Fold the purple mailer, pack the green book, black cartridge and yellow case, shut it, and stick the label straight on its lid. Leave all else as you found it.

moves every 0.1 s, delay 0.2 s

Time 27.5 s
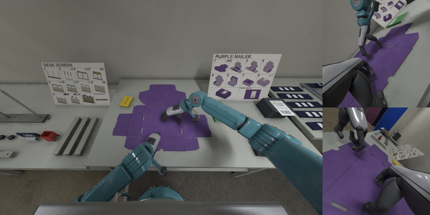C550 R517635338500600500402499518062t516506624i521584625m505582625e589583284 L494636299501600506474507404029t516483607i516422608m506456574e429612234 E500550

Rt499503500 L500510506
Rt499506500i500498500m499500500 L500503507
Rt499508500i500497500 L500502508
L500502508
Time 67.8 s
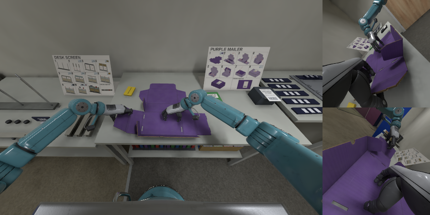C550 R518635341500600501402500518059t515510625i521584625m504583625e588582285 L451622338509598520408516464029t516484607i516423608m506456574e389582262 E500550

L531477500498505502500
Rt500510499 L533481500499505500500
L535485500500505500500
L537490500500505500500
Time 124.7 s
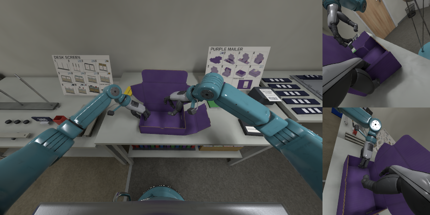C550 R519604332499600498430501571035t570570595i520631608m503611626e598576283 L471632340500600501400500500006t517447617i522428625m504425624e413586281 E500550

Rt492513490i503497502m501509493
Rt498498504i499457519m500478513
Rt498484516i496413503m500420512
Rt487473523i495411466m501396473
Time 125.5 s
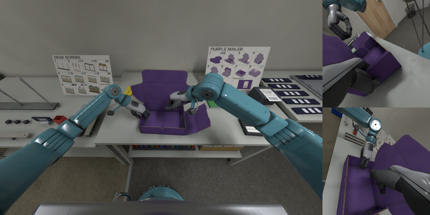C550 R519604332499600498430501571000t540571601i521542570m505540574e598576283 L471632340500600501400500501006t517447618i521428626m504425625e413586281 E500550

Rt499497500i500500496m500501495
R487503498501501499500t499498500 Lt503489494i499517496m500501500
R466507495504503498500t499498500 Lt502494497i499513497m500499500
R449509493506504496500 Lt502497499i500511498m500498500
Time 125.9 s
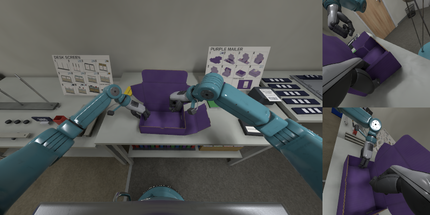C550 R518604332500600498430501572000t535566602i521542564m505540565e597576284 L471632340500600501400500501006t517448618i521428626m504425625e413586281 E500550

R444510492507504495500m500500499 Lt501500500i500509498m500498500
R444510492507504495500 Lt501502501m500498500
R444511492507504496500e446505510 Lt500502501i500508498m500498500
R451519493506504496500e453505504 Lt500501501i500506499m500498500
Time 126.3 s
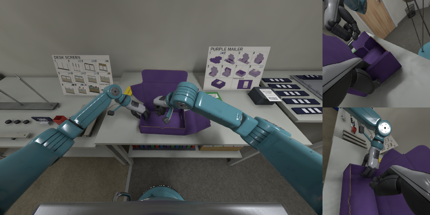C550 R496608329506600507434499575000t535565602i521542563m505540564e577581289 L471632340500600501400500501010t517451619i521429626m504423625e413586281 E500550

R464532495505503497500 Lt500501501i500504500
R480535496 Lm500499500
R493525498
R501515500
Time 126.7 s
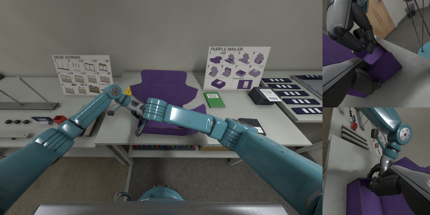C550 R481619327511599513438497578000t535565602i521542563m505540564e562584289 L471633340500600501400500500014t516454621i521430626m504421625e413586281 E500550

R503512500 Lt500499500
R504515501
R505517501
R506517501t499498504
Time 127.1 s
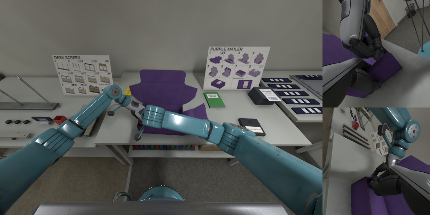C550 R480622327509599514437495578000t535568597i521542563m505540564e563586288 L471633340500600501400500500014t516455622i521431626m504421625e413586281 E500550

Rt499497506
R505514502499501496500t499496507
Rt498495509
Rt498494510
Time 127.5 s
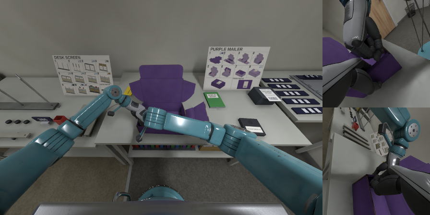C550 R481624327507599515437493577000t535569595i521542563m505540564e564587287 L471633340499600501400499500014t516455622i521432625m504421625e413586281 E500550

R503511500
R501503500t500499502
R501503499t501501499
Rt501502498
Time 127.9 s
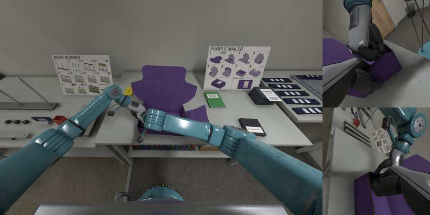C550 R482627327511599514437496578000t534563604i521542563m505540564e564587286 L471633340500600501400500500014t516455622i521432625m504421625e413586281 E500550

hold
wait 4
R501499499
hold
hold
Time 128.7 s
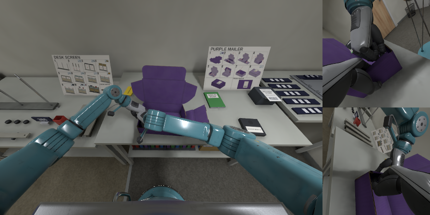C550 R482628327511598513437496578000t535565603i521542563m505540564e564588286 L471633340500600501400500500014t516455622i521432625m504421625e413586281 E500550

hold
R500502500
R500503500
R501503500
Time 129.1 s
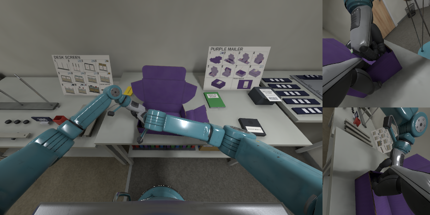C550 R482628327511598513437496578000t535565603i521542563m505540564e564588286 L471633340500600501400500500014t516455622i521432625m504421625e413586281 E500550

hold
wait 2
R500502500
R500503500
hold
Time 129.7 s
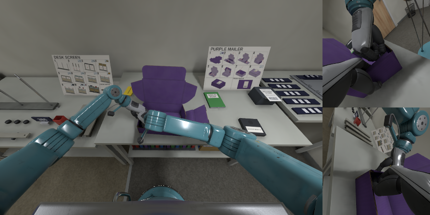C550 R483628327511598513437496578000t535565603i521542563m505540564e564588286 L471633340500600501400500500014t516455622i521432625m504421625e413586281 E500550

Rt500501499
hold
hold
R501502500
R501503500t499500499
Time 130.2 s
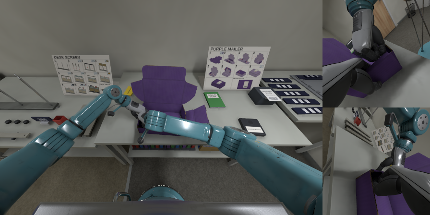C550 R483629327511599513437497578000t535565602i521542563m505540564e564588286 L471633340500600501400500500014t516455622i521432625m504421625e413586281 E500550

hold
hold
R501493499
R500483499
